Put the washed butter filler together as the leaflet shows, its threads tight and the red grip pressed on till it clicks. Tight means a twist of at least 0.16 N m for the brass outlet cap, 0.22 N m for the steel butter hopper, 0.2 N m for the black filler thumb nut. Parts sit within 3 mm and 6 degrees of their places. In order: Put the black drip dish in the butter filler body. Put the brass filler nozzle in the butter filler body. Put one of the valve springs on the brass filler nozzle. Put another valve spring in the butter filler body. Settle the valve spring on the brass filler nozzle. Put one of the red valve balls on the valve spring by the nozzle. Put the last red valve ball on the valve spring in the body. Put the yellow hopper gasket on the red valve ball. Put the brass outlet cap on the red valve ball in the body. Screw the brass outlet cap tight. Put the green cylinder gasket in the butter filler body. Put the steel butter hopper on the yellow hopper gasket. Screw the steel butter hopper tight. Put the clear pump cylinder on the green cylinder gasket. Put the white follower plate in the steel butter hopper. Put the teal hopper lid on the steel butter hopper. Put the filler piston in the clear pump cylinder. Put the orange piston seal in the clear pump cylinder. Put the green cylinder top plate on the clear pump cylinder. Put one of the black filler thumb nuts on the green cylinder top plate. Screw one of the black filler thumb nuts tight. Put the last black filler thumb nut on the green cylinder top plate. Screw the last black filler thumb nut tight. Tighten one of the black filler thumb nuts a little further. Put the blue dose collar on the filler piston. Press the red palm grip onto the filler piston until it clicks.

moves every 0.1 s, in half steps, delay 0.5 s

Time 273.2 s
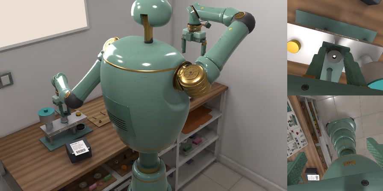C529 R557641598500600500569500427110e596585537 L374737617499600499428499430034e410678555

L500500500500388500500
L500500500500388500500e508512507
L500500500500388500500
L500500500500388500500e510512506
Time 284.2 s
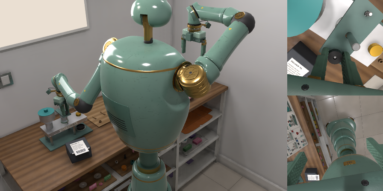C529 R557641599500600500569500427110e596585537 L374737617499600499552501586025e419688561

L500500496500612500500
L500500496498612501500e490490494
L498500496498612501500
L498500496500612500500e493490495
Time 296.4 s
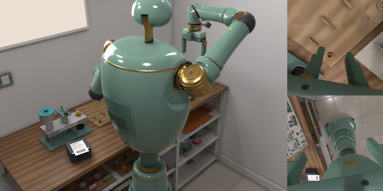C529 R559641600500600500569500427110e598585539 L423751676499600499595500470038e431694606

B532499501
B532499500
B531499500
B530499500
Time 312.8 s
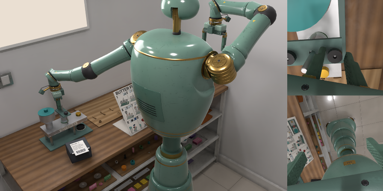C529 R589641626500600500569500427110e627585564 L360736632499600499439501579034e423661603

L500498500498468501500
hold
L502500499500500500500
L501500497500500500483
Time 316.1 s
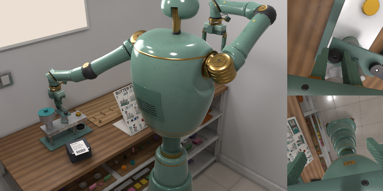C529 R588641626500600500569500427110e627585564 L360736632499600499561500421024e424661603

L500500500500534500500
hold
hold
L500500500500500500510
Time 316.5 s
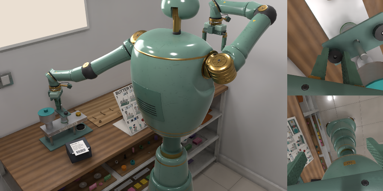C529 R589641626500600500569500427110e627585564 L360736632499600499478498402024e424661603

hold
hold
hold
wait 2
L500500500500482500500
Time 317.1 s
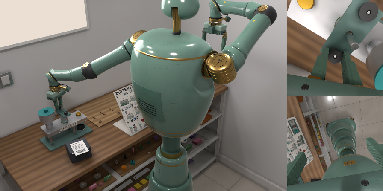C529 R589641626500600500569500427110e627585564 L360736632499600499454498411024e423661603

L502498499500436500500
L502498499500396500500e500506500
L499500498500382500500
L500500500500380500500
L500498500500380500500
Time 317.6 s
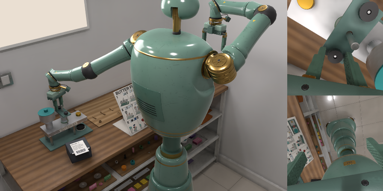C529 R589641626500600500569500427110e627585564 L360737632499600499455498411034e423661603

L502500499500380500500
L501500497500380500500
L499500498499380498500
L500498500499380498500
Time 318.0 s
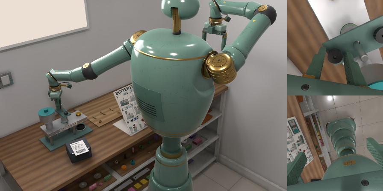C529 R589641626500600500569500427110e627585564 L360737632499600499516499401034e424662603

L501498502500380500500
L500500500500380500500e504506500
L502500499500380500500
L502500499500380500500
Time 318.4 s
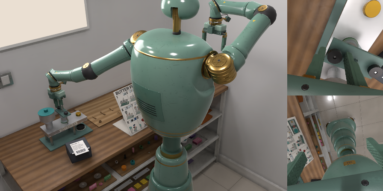C529 R589641626500600500569500427110e627585564 L360737632499600499591501459034e424661603

L499498498500380500500
L499498498500380500500
L500498500500380500500
L500500500500380500500
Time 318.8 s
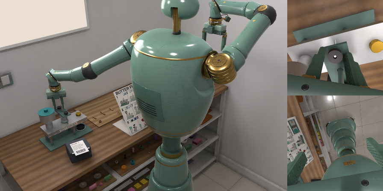C529 R589641626500600500569500427110e627585564 L360737632499600499589501545034e424662603

L500500500500380500500
L500500500500380500500
L500498500500380500500
L502498499500380500500e503506501
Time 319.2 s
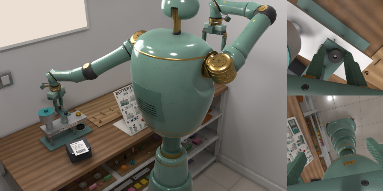C529 R589641626500600500569500427110e627585564 L360736632499600499533502594034e424662603

L502500499500380500500
L500500500500380500500
L500500500500398500500
L500500500500444500500
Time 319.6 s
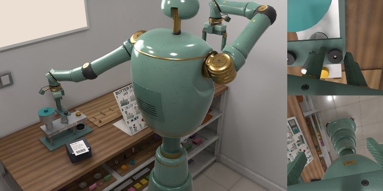C529 R589641626500600500569500427110e627585564 L360737632499600498438501579034e424662604

hold
hold
L500498500501500502483
hold
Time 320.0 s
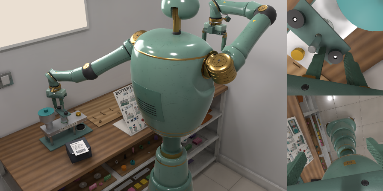C529 R589641626500600500569500427110e627585564 L360736632499600498400499504034e424662604

hold
hold
L502500499500504500500
L502500499500540500500
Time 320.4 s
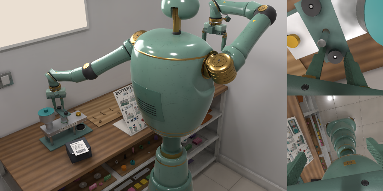C529 R589641626500600500569500427110e627585564 L360737632499600499401499489034e424662604

L502500499500586500500
L502500499500614500500
L502500499500620500500
L502500499500620500500
L502500499500620500500
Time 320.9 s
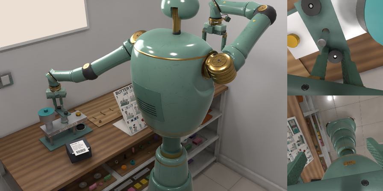C529 R588641626500600500569500427110e627585564 L360737632499600499400499492025e424662604

L502500499500620500500
L502500499500622500500
L502500499500622500500
L502500499500620500500
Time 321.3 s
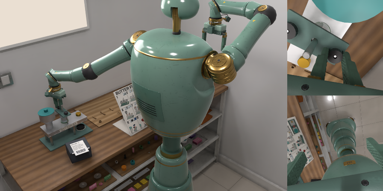C529 R588641626500600500569500427110e627585564 L360737632499600499426500567025e424662603

L502500499500620500500
L502500499500620500500
L502500499500622500500
L502500499500622500500
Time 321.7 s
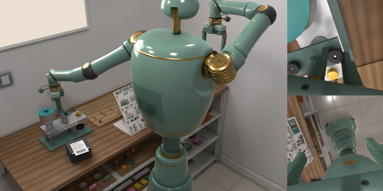C529 R588641626500600500569500427110e627585564 L360737632499600499505501600025e424662603

L502500499500620500500
L502500499500620500500
L502500499500622500500
L502500499500622500500
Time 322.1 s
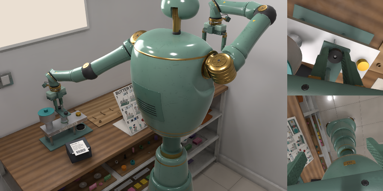C529 R588641626500600500569500427110e627585564 L360737632499600499573502568025e424662603

L502500499500620500500
L502500499500620500500
L502500499500622500500
L502500499500622500500
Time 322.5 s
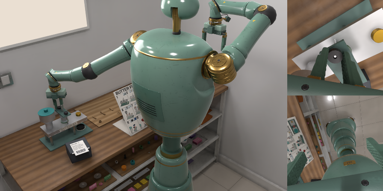C529 R588641626500600500569500427110e627585564 L360737632499600499597501476025e424661603

L502500499500620500500
L502500499500618500500
L502500499500582500500
L502500499500534500500
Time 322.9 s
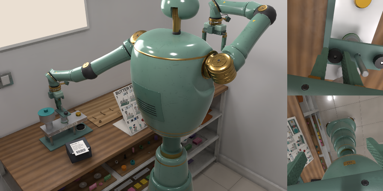C529 R588641626500600500569500427110e627585564 L360737632499600499543499410025e424661603

hold
hold
L502500499500500500510
L502500499500500500509
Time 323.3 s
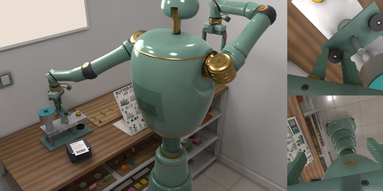C529 R588641626500600500569500427110e627585564 L360737632499600498460498408025e424661603

hold
hold
L500500500500482500500
L500500500500436500500
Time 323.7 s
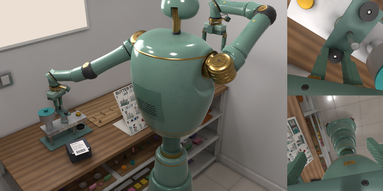C529 R588641626500600500569500427110e627585564 L360737632499600498454498411025e424661603

L500498500500396500500e502506504
L500498500500382500500
L500500500500380500500
L499500498500380500500
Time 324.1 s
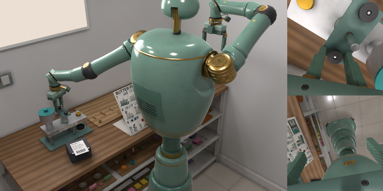C529 R589641626500600500569500427110e627585564 L360737632499600498455498411034e424661603

L499498498500380500500
L500498500500380500500
L500498500500380500500
L502500499500380500500
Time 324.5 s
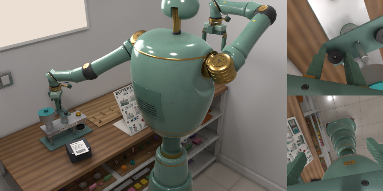C529 R589641626500600500569500427110e627585564 L360737632499600499526499403034e424662604

L502500499500380500500
L500500500500380500500
L500498500499380498500
L500498500500380500500
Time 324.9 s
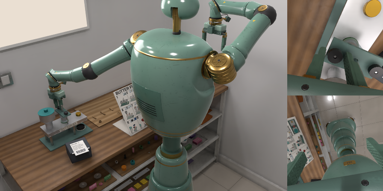C529 R589641626500600500569500427110e627585564 L360737632499600499591501459034e424662604

L500500500500380500500
L502500499500378500500e503506501
L502498499500380500500
L500500500500380500500
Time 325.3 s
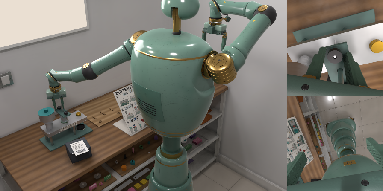C529 R589641626500600500569500427110e627585564 L360737632498600499594502534034e424662603

L500500500500380500500
L500500500500380500500
L499498498500380500500
L500498500501380502500
